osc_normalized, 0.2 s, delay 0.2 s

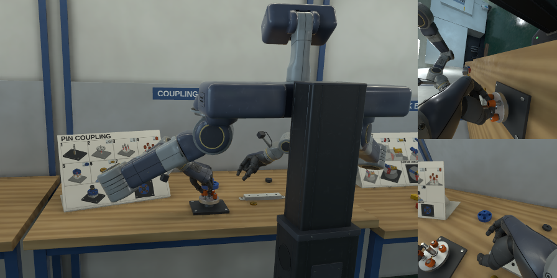R 502 -30 112, -3 60 -80, 100 6 0, 29, tips 15 16 125, 15 77 126, 6 44 74, -10 41 66, -21 39 59. L 426 143 81, 45 -35 -82, 58 82 -3, 4, tips 16 -33 124, 16 -61 125, 7 -44 66, -10 -42 59, -21 -41 53. Base. Camera -819 458 548, 95 -25 -20, -25 -97 3

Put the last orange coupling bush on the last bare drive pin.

[0.224, 0.098, -0.033, -0.018, -0.006, -0.267, 0.41, 0.000, 0.000, 0.000, 0.000, 0.000, 0.000, 0.000, 0.000, 0.000, 0.000, 0.000, 0.000, 0.000, 0.000, 0.000, 0.001, -0.003, -0.051, 0.000, 0.000, 0.000, 0.93, -0.003, 0.031, 0.008, -0.005, -0.032, 0.009, 0.000, 0.000, 0.000, 0.000, 0.000, 0.000, 0.000, 0.000, 0.000, 0.000, 0.000, 0.000]
